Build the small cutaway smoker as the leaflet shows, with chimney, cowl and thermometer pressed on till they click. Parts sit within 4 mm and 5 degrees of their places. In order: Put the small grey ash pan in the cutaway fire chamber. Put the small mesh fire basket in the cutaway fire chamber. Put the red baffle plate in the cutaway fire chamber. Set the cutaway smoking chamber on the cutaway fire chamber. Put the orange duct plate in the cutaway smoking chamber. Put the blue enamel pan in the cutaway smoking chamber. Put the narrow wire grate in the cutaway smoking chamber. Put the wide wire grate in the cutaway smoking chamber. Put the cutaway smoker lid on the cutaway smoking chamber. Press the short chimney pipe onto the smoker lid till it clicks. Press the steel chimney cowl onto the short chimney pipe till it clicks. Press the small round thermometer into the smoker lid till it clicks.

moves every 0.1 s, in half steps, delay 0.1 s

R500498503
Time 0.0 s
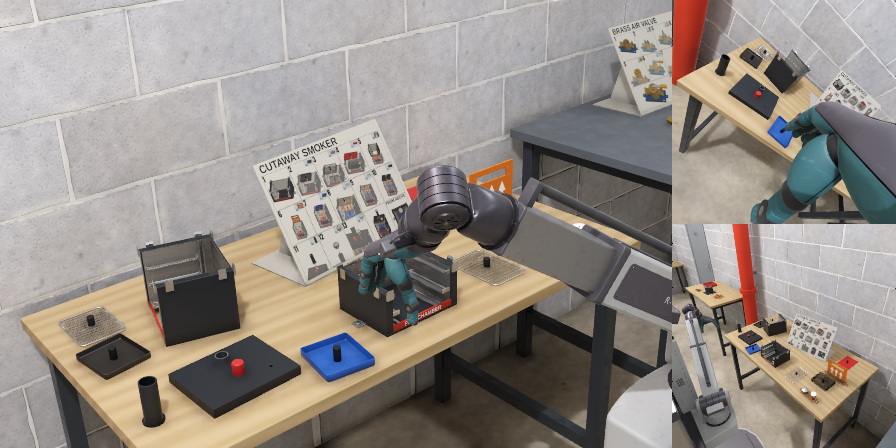C525 R510671536501600500443500582093t515490622i521603619m504605623r487605619l472601598e549633524

Rm500499500
Ri498500500m500485501r500493502l500498501
Ri496500500m500461494r500464501l501481507
Ri495500500m501443477r501442485l504457503
Rm502450466r503441464l509440481
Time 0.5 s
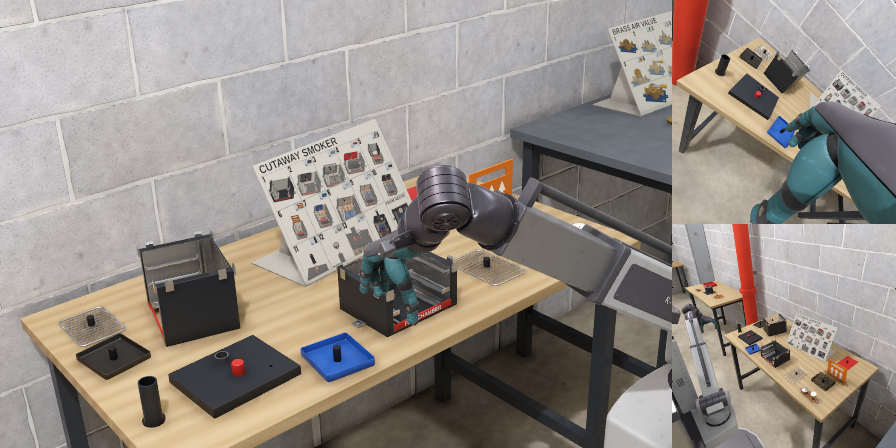C525 R510671536501600500443500582085t515490622i518603619m504576621r487581623l472589604e549633524

Rm502472471r504464462l509453467
Rm501490485r503485473
Rm501497494l502495489
Rr500499494l502499494
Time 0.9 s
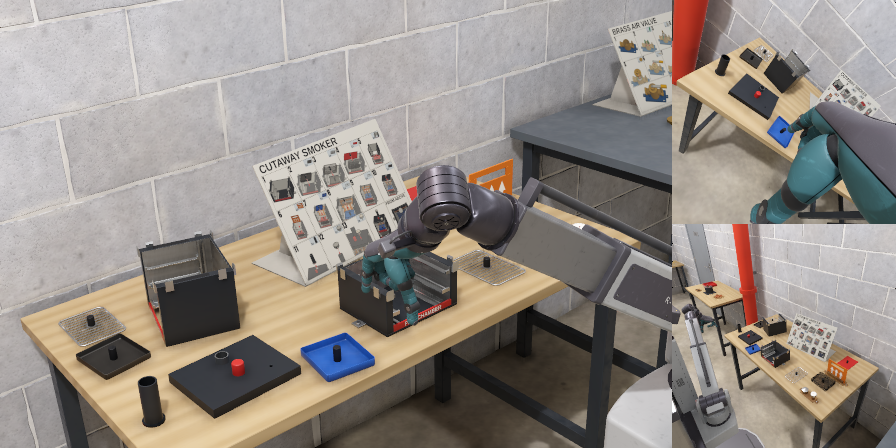C525 R510671536501600500443500582065t515490622i516603619m506537589r491532582l481533574e549633524

R495500512500502500500t500504500i500497501
R483500525500508500500t500508500i499494502
R467500548499514499500t500510500i499491502
R452498570499520499500t500510499i499490502
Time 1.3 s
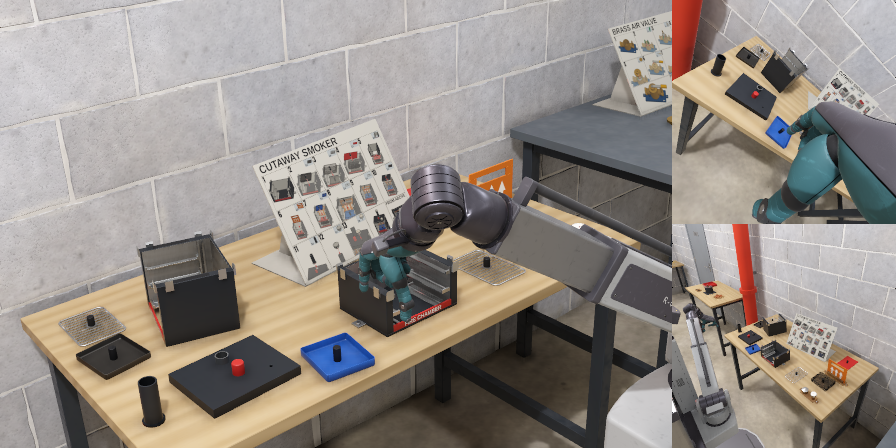C525 R508671539501600500446500584057t515496622i515599620m507536587r491532578l482533570e547633525

R443498586499524501500t500509496i500491498
R442498593499526501500t500511489i500491493
R445498599500526500500t500510487i500491487
R448498601500526500500t501509489i501491486
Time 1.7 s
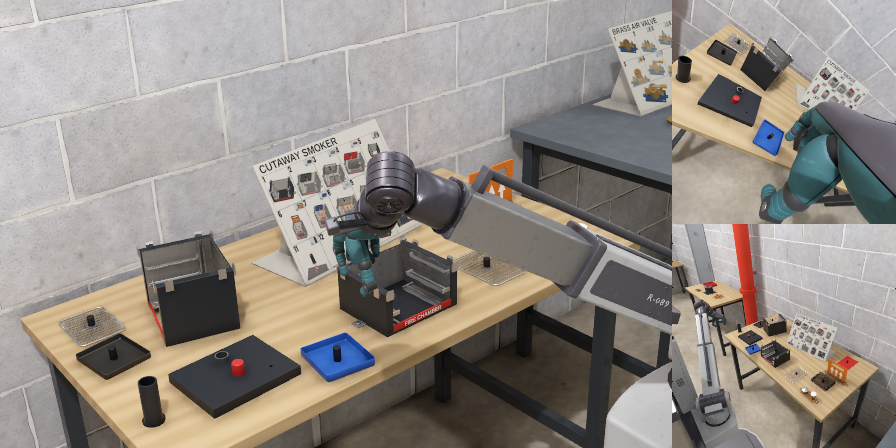C525 R497671556501600499462502592036t515510615i515586617m507536587r491532578l482533570e534632537

R451500604500526500500i502490491
R455500605500524503500t501505497i501496496
R459498607500524503500t501505498i501497499
R464498608500524500500t500503500i501496499
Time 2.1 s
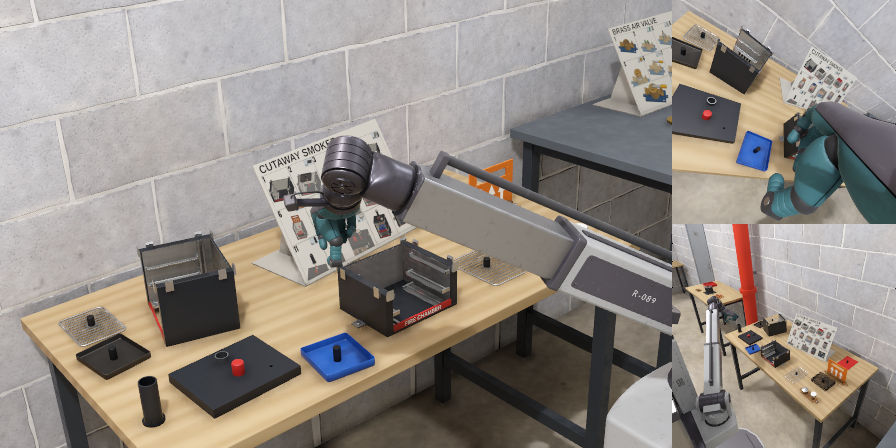C525 R487672577501600498479502598023t517518606i516576605m507536587r491532578l482533570e520631553

R467500610500524500500t500510498i502488496m500499497r500499497l501499498
R471500612500524500500t500501500i500499500m499500500r500499500l501500500
R476498609501524501500t500499499i499503501m500501501
R479498608501522501500r500500501
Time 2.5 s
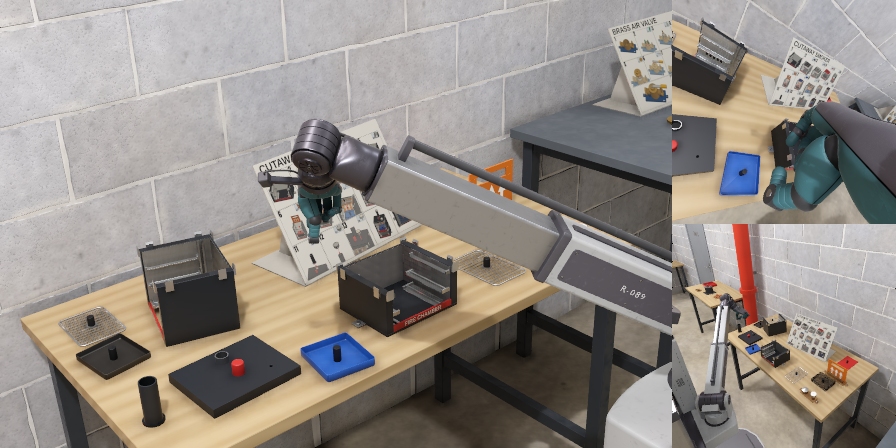C525 R480672600501600497496503600014t517524605i518570604m506536586r491531578l482532569e509631571

R486500593500520500500l500500501
R490500573500516500500
R495500544
R498500520
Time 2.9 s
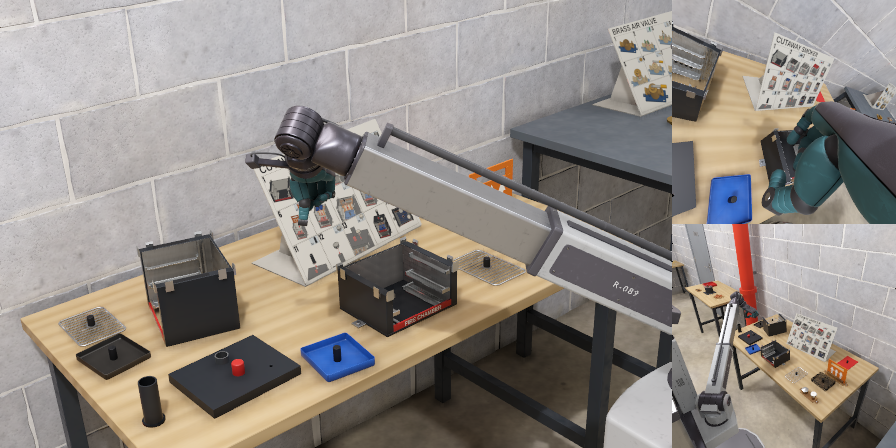C525 R477672617500600497509503600019t517521605i517574605m507537587r491531578l482532570e501630587

hold
hold
hold
R500498503499502501500 B502505500
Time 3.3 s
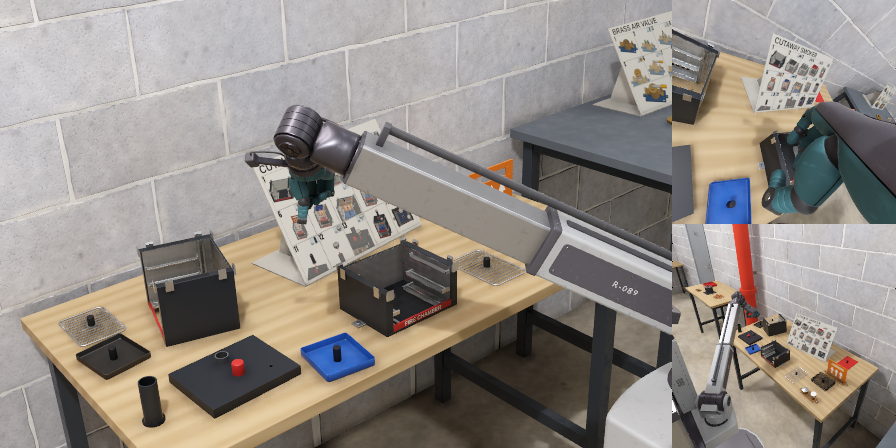C525 R477672618500600497509503600019t517521605i517574605m507537587r491531578l481532570e501630589

B505514500
R497502503500500500500 B508524500
B510532500
B513540500
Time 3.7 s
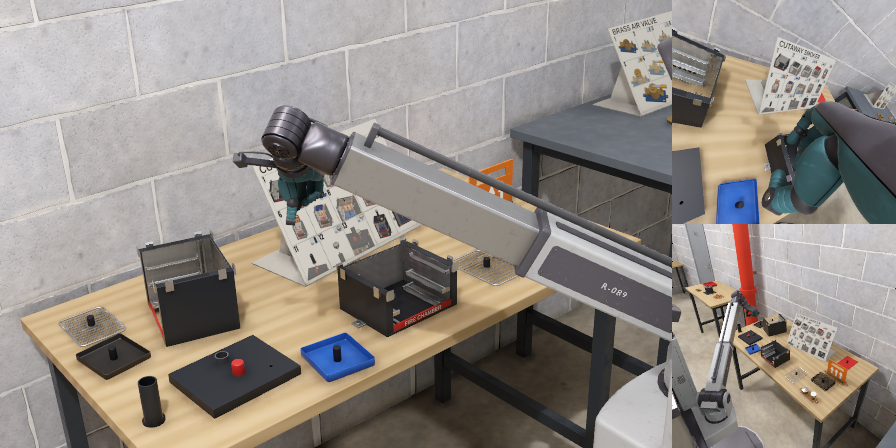C525 R470672617500600497510503599019t517521605i517574605m507537587r491531578l481532570e495630588

B516548500
B519555500
B520560500
B521564500
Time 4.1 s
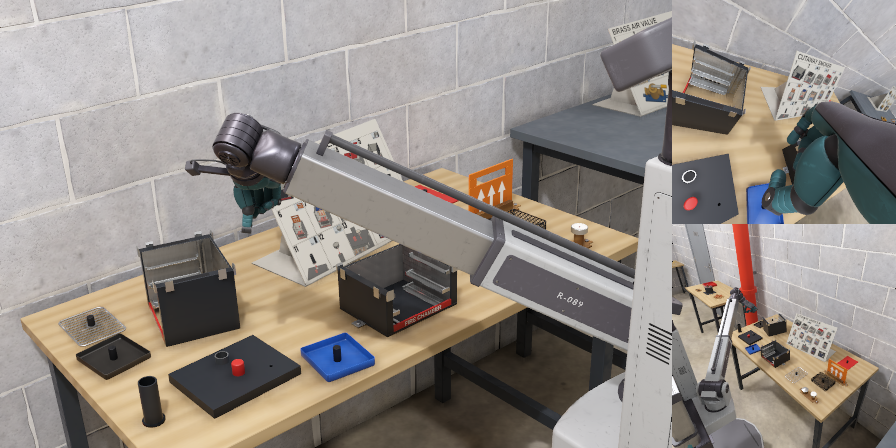C525 R449672611500600497510503599019t517521605i517574605m507537587r491531578l481532570e476630582

B522566500
B523569500
B523569500
B523567500
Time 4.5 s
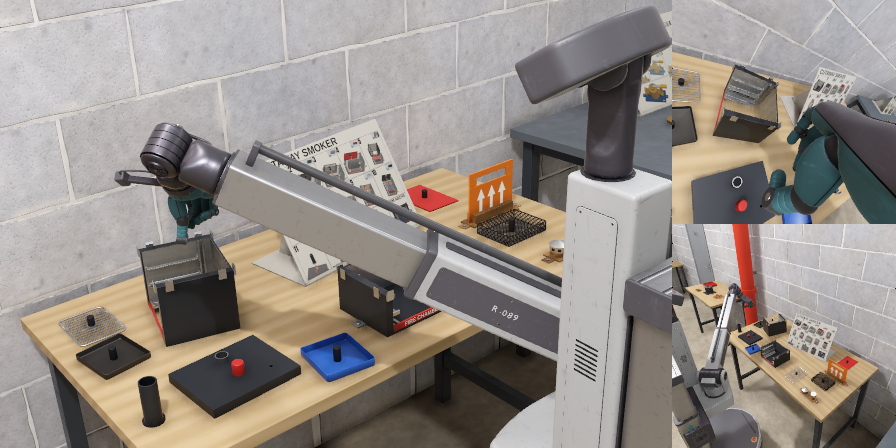C525 R421672602500600497510503599019t517521605i517574605m507537587r491531578l481532570e449630574

R503498503 B522564500
B521561500
B519556500
B517550500
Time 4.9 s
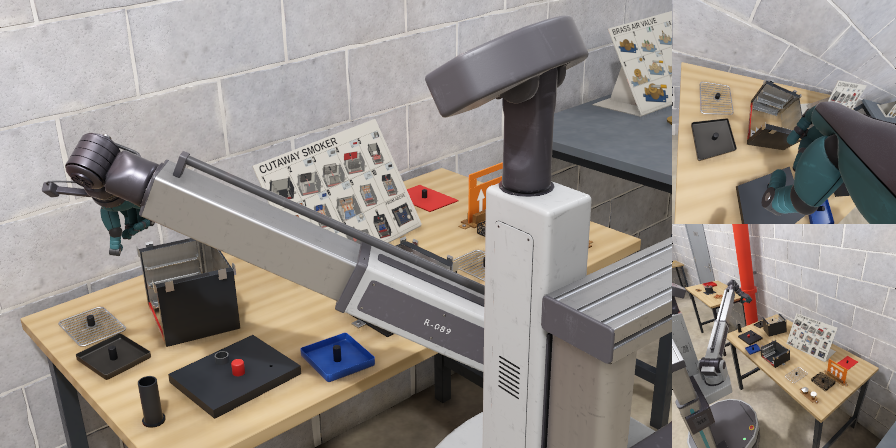C525 R394672595500600497510503599019t517521605i517574605m507537587r491531578l481532570e421630566

B514542499
B511534499
B508525500
B505516500
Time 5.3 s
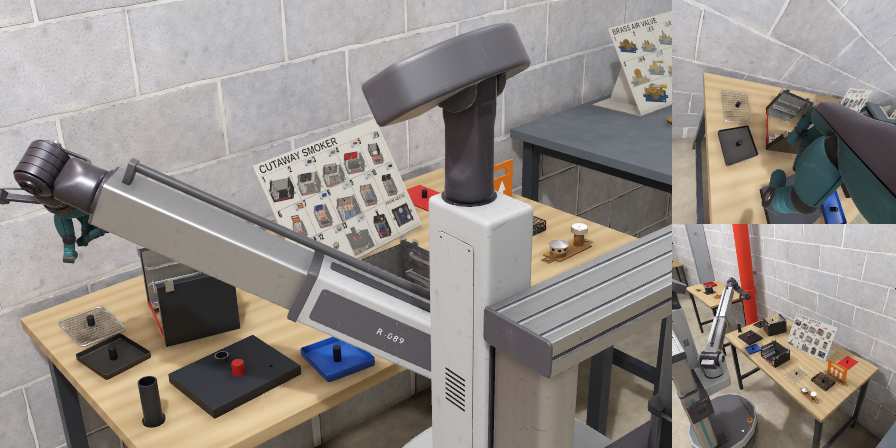C525 R377672590500600497510503599019t517521605i517574605m507537587r491531578l481532570e403630562

hold
hold
hold
hold
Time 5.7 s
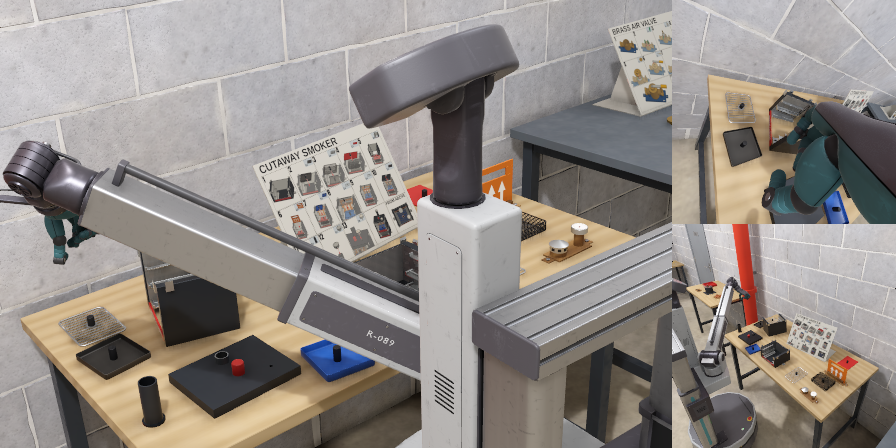C525 R375671590500600497510503599019t517521605i517574605m507537587r491531578l481532570e399630560

hold
R516500509500502500500
R538500518500504500500
R564504531500508500500
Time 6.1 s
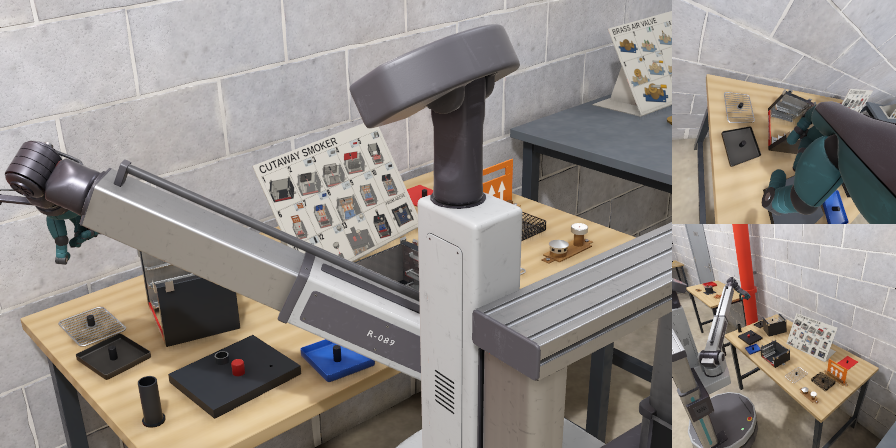C525 R377672590500600497511503599019t517521605i517574605m507537587r491531578l481532570e400630560

R577514540500510500500
R571530559499514499500
R550546570499518499500
R512566573500516500500
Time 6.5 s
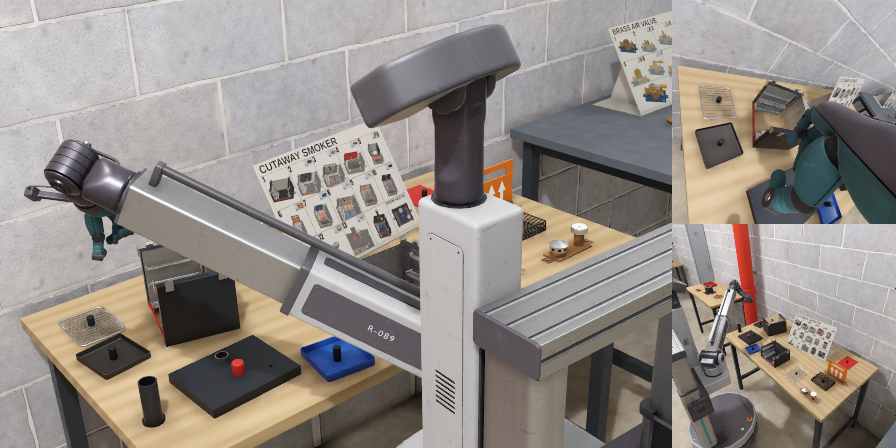C525 R391676600499600497519503598019t517521605i517574605m507537587r491531578l481532570e411634567

R480580563500512500500
R465590550500508500500
R465596538500506500500
R467600533500506500500
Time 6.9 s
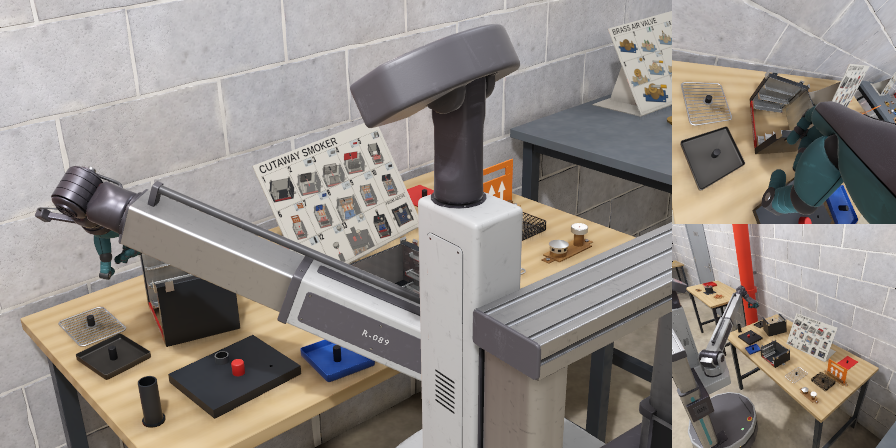C525 R387693611499600497527503596019t517521605i517574605m507537587r491531578l481532570e408647578

R469600531
R469602531500504500500
R467600530
R469598528500504503500
